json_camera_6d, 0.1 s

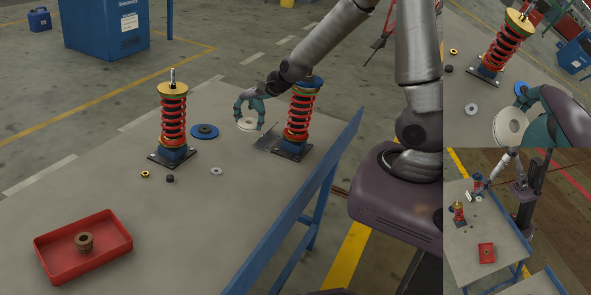R 83 -80 1178, -7 83 55, -74 -41 53, 60, tips 15 8 124, 24 83 125, 7 83 125, -10 43 56, -22 42 51. Base. Camera 1502, 7 -83 -55
{"arm": {"position": [0.083, -0.080, 1.178], "rotation": [-0.672, 0.368, -0.643, -0.738, -0.413, 0.534], "gripper": 0.060, "thumb": [0.015, 0.008, 0.124], "index": [0.024, 0.083, 0.125], "middle": [0.007, 0.083, 0.125], "ring": [-0.010, 0.043, 0.056], "little": [-0.022, 0.042, 0.051]}, "base": [0.000, 0.000, 0.000]}

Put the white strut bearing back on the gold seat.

{"arm": {"position": [0.070, -0.136, 1.146], "rotation": [-0.665, 0.372, -0.647, -0.744, -0.409, 0.529], "gripper": 0.045, "thumb": [0.016, 0.026, 0.123], "index": [0.023, 0.074, 0.125], "middle": [0.006, 0.073, 0.124], "ring": [-0.010, 0.044, 0.056], "little": [-0.022, 0.042, 0.051]}, "base": [0.000, 0.000, 0.000]}
